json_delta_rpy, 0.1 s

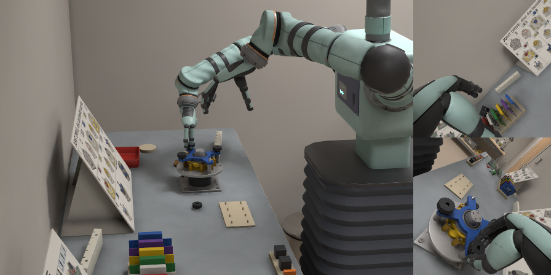R 472 -313 116, 0 -1 -100, 19 98 -1, 21, tips 13 22 104, 18 57 106, 3 56 105. L 436 239 405, 0 0 -100, -100 0 0, 81, tips 13 10 103, 18 -89 104, 3 -90 105. Base. Camera 646 1688 859, -11 -94 -34, -99 11 0

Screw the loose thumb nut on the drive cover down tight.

{"right": {"position": {"x": -0.4, "y": 0.0, "z": -0.3}, "rotation": {"roll": -0.3, "pitch": 0.0, "yaw": -11.2}, "grip": 0.07, "thumb": {"thumb_x": 0.5, "thumb_y": 0.9, "thumb_z": 0.0}}}
